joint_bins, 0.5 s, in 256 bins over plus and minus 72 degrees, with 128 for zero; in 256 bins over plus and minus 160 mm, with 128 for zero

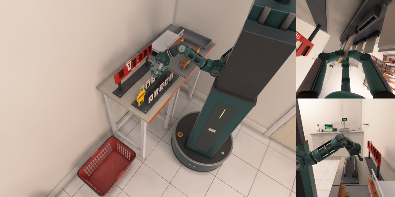R joints -95 15 102 25 -62 -145, -113 475 120, -75 15 -65, -19 -98 0, 2, tips 0 -12 153, 7 4 151, -7 4 152. Torso joints 670. Base. Camera -944 158 1086, 54 23 -81, 43 -90 3

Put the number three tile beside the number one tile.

128 131 135 126 119 133 8 128 129 127 129 127 128 128 127 128 128 128 128 128
